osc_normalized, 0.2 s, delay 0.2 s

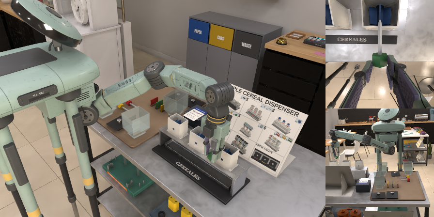R 392 -568 229, -1 0 -100, -3 -100 1, 30. Base. Camera -250 -961 892, 59 59 -54, 71 -71 0

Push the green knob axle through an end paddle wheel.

[-0.028, -0.001, -0.151, 0.000, 0.000, 0.000, 0.65, 0.000, 0.000, 0.000]
